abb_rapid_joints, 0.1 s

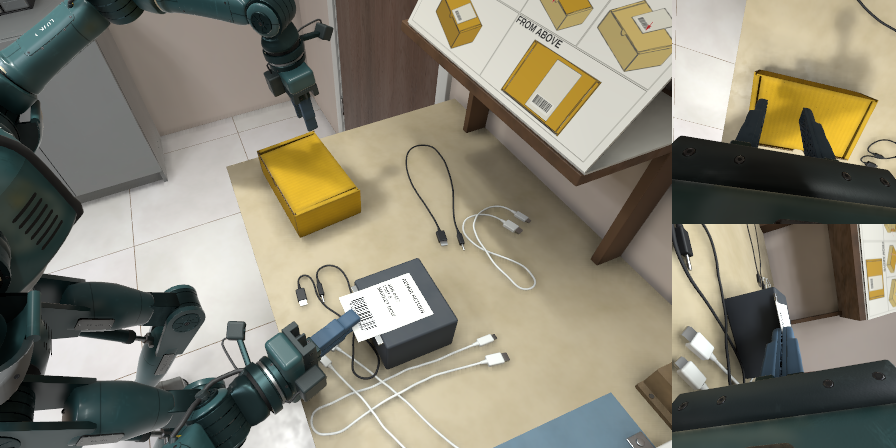R joints 90 93 -124 126 -63 -32 49, 473 -334 77, 96 26 -6, 6 1 100, 0. L joints 114 12 -111 66 112 -81 50, 576 64 139, 14 0 -99, 2 -100 0, 40. Torso joints 265. Base. Camera 371 -609 624, 22 62 -75, 91 -42 -8
T_ROB_R: MoveAbsJ [90.4,92.6,-123.7,126.1,-63.1,-32.1,48.5], vmax, fine, tool0;
T_ROB_R: g_MoveTo 0.2;
T_ROB_L: MoveAbsJ [113.8,12.0,-111.5,65.8,111.5,-80.7,50.1], vmax, fine, tool0;
T_ROB_L: g_MoveTo 39.6;
Set_torso [264.5];
Set_base [0.0,0.0,0.0];

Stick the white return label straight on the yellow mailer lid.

T_ROB_R: MoveAbsJ [90.9,93.5,-122.6,127.1,-60.7,-30.5,45.8], vmax, fine, tool0;
T_ROB_R: g_MoveTo 0.0;
T_ROB_L: MoveAbsJ [113.9,12.1,-111.5,65.9,111.5,-80.6,50.1], vmax, fine, tool0;
Set_base [0.2,-0.1,0.0];
